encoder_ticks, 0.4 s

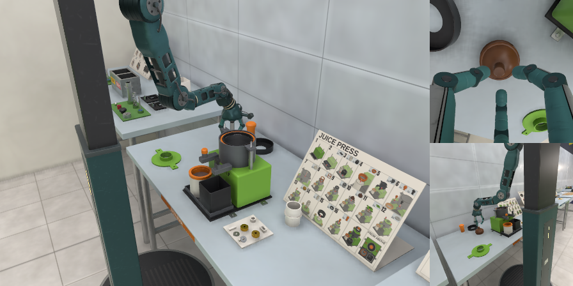R joints -27 12 74 -19 -50 -150, 472 165 111, -1 -1 -100, -100 -8 1, 38, tips 0 -28 153, 23 14 153, -24 14 153. Torso joints 811. Base. Camera -227 -1144 860, 38 80 -46, 90 -44 -2
1746,2181,2885,1835,1484,337,38,0,-28,153,23,14,153,-24,14,153,811,0,0,2048

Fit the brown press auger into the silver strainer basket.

1741,2189,2843,1826,1522,353,38,0,-28,153,24,13,153,-24,14,153,811,0,0,2048
